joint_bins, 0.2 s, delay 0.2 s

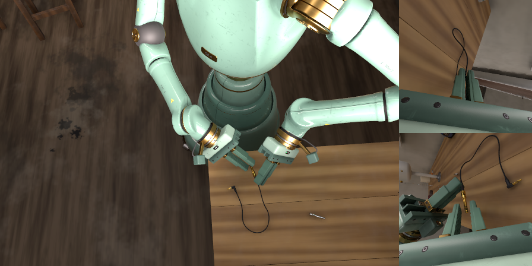R joints 37 -8 -72 69 -118 49 -8, 297 270 78, -19 85 -49, 55 -32 -77, 18. L joints -31 64 -28 132 124 61 146, 311 327 79, 82 5 -57, 56 -33 76, 5. Torso joints 375. Camera 637 472 1091, -29 -33 -90, -67 74 -6

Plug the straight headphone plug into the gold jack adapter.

132 139 126 147 117 132 143 49 123 145 129 128 137 126 125 0 128
